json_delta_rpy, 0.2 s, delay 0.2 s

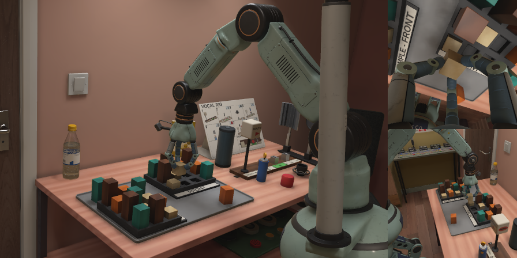R 495 -65 114, 0 0 -100, -21 -98 0, 33, tips 0 -22 145, 22 11 146, -23 12 146. Base. Camera -327 1061 646, 55 -79 -28, -80 -59 11

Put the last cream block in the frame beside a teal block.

{"arm": {"position": {"x": -2.1, "y": -32.9, "z": -12.2}, "rotation": {"roll": -0.1, "pitch": 0.1, "yaw": 0.4}, "grip": 0.13}}
